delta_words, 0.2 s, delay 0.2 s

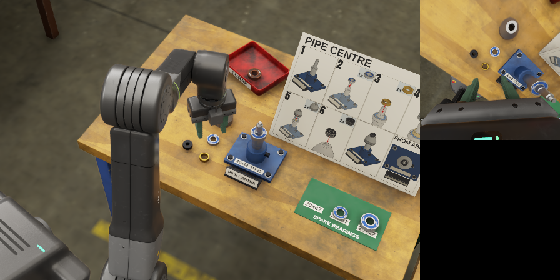R 16 1138 869, 0 100 0, 96 -1 28, 51. Base. Camera 1266, 1 81 59, 100 -1 0

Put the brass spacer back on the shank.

R left 18 down 72 tipaway 0 B500500500
